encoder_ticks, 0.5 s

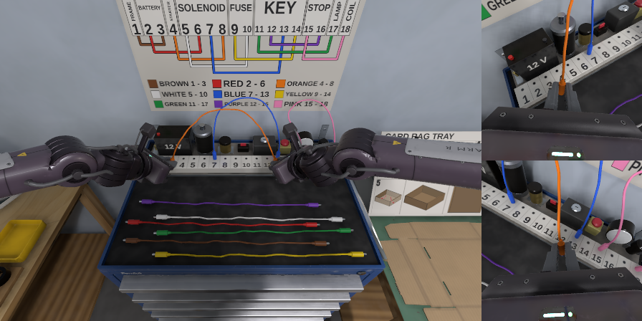R joints 96 47 -113 109 -30 -30 -78, 603 -104 94, 69 27 -67, 52 -83 20, 11. L joints 97 63 -115 110 -25 -21 -91, 603 204 94, 69 -27 -67, -52 -83 -20, 11. Torso joints 832. Base. Head 0 46. Camera 137 0 584, 70 0 -72, 0 -100 0
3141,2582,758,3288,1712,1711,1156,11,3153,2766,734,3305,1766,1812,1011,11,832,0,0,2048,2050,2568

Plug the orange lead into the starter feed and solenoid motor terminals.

3023,2356,761,3165,1948,1479,1232,0,3037,2736,706,3268,2102,1713,1014,0,831,0,0,2048,2050,2568
